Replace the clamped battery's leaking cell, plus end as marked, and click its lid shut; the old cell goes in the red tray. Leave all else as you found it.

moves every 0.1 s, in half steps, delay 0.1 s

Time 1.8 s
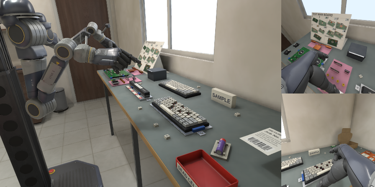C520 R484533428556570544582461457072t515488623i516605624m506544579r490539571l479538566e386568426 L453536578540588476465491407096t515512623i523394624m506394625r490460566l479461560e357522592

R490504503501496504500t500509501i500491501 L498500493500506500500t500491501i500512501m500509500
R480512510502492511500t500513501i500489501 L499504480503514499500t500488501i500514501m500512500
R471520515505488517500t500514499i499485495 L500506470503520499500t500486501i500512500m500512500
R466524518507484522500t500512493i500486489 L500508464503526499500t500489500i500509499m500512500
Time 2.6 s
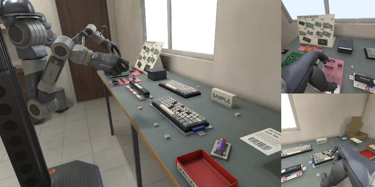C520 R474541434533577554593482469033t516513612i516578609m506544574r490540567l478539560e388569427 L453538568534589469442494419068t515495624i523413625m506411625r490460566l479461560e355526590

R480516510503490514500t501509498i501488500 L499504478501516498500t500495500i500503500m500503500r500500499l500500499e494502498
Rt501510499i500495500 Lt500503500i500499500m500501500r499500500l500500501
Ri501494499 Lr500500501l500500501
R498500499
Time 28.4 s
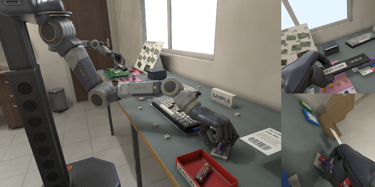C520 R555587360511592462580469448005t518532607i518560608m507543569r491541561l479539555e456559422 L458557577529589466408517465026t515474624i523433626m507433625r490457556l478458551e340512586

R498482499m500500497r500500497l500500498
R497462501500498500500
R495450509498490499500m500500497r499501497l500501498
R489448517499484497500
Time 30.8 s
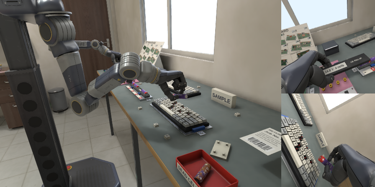C520 R533561409554583489562469572006t518531607i518559609m507545562r490543556l478542551e435567422 L458557577529589466408517465026t515474624i523433626m507433625r490457556l478458551e340512586

R478500543487466500500
R478500543486466497500
R478500545486466497500
R479500546485466499500 Lt502483495i500509497m499509496
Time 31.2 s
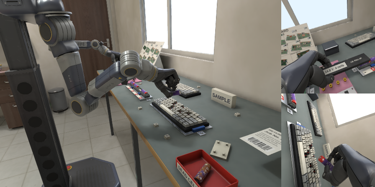C520 R529561419558582494541477588006t518531607i518559609m507545562r490543556l478542551e435567422 L458557577529589466408517465026t515474624i523433626m507433625r490457556l478458551e340512586

R480498544485466499500
R478498543485466499500
R478500543485466499500
R480500544487466502500
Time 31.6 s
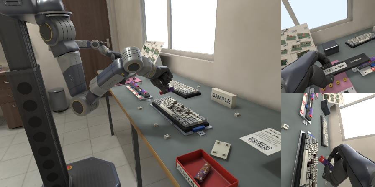C520 R525562429559581500516488598006t518531607i518559609m507545562r490543556l478542551e436567421 L458557577529589466408517465026t515475624i524434625m506434625r490457556l478458551e340512586

R480498544487466502500
R480500544487466500500
R478500543485466499500
R478498543485466501500
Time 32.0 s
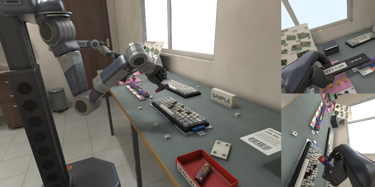C520 R521562438558581506494497600006t518531607i518559609m507545562r490543556l478542551e439566421 L458557577529589466408517465026t515475624i524434625m506434625r490457556l478458551e340512586

R480498544487466502500
R480500544489466502500
R480500544487466502500
R481498542487466502500
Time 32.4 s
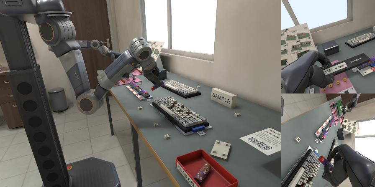C520 R516562450555583512465509593006t518531607i518559609m507545562r490543556l478542551e444564420 L458557577529589466408517465026t515475624i524434625m506434625r490457556l478458551e340512586

R480498544489466502500
R480498544489466502500
R480498544489464502500e531486492
R481498542490464503500e535480481
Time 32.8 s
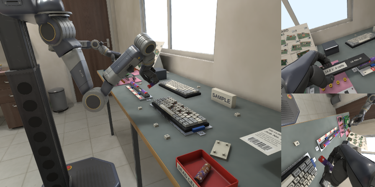C520 R512562459550585518445516582006t518531607i518559609m507545562r490543556l478542551e449563420 L458557577529589466408517465026t515475624i524434625m506434625r490457556l478458551e340512586

R481498540490466503500e537476475
R481498542490466505500e541472474 Li499508498m500507497
R483498543490464505500e547468476
R483498543490464505500t500510494e550464480
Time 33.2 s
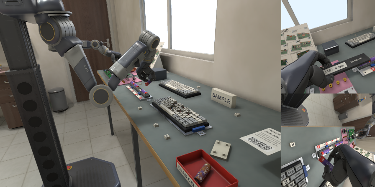C520 R507562470541588523422520559006t518531607i518559609m507545562r490543556l478542551e459556414 L458557577529589466408517465026t515475624i524434625m506433625r490457556l478458551e340512586

R481500542492464506500e551460482
R481500542492464506500e552456487
R481502542492464504500e551454493
R483506543492466504500e551450499
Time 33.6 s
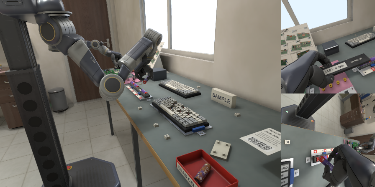C520 R504562478532591526410521538006t518532607i518560609m507545562r490543556l478542551e468549412 L458557577529589466408517465026t515474624i524434625m506433625r490457556l478458551e340512586

R483510543494464504500e549448505
R483512543494464504500e548448513 Lt503482496
R481518542494464504500e545448522
R481520542494464504500e540450531
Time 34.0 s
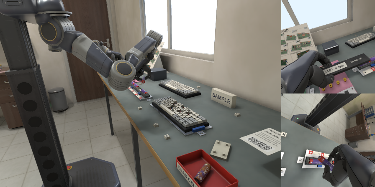C520 R499566489520594528402519507006t518532607i518560609m507545562r490543556l478542551e481535414 L458557577529589466408517465026t516474624i524434625m506433625r490457556l478458551e340512586

R483524543496464505500e531464543
R483526543497464503500
R481528540497464503500
R482530538497466503500
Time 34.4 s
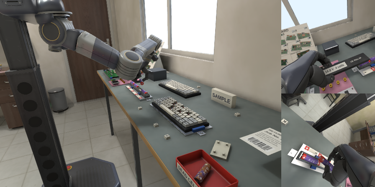C520 R495571499509595529403516480006t518532607i518560609m507545562r490543556l478542551e486529425 L458557577529589466408517465026t516474625i524434625m506433625r490457556l478458551e340512586

R487526531499472502500
R490518522499480502500
R495508509
R497502501500498500500
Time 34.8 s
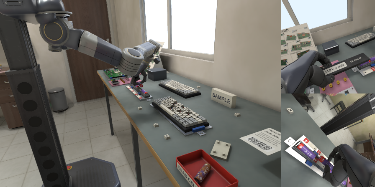C520 R493576505503596529407514465006t518532607i518560609m507545562r490543556l478542551e487529433 L458557577529589466408517465026t516474625i524434625m506433625r490457556l478458551e340512586

hold
hold
R499506496500502500500
R501514496500506500500
R501518496
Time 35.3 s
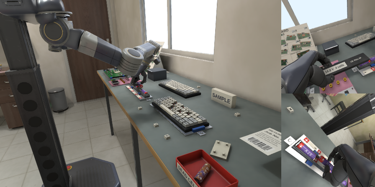C520 R493578504504596528407514467006t518532607i518560609m507545562r490543556l478542551e487529433 L458557577529589466408517465026t516474625i524434625m506433625r490457556l478458551e340512586

R501520496
R499518497
R499516497
R499516497
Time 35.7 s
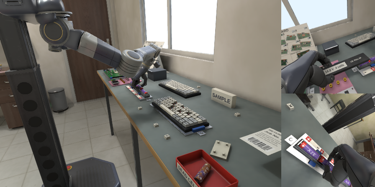C520 R493582504504596528406514467006t517532607i518560609m507545562r490543556l478542551e486531433 L458557577529589466408517465026t516474625i524434625m506433625r490457556l478458551e340512586

R499516497
R499512497
hold
hold
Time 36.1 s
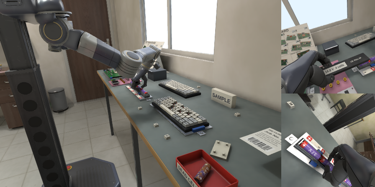C520 R493583504504596529407514467006t518532607i518560608m507545562r490543556l478542551e485531433 L458557577530589466408517465026t516474625i524434625m506433625r490457556l478458551e340512586

R499504497t500505498i501494498
R499500497t499500500i500500501
R499494497t500498500i500502500
R501486498t500497500i500503500e507488498
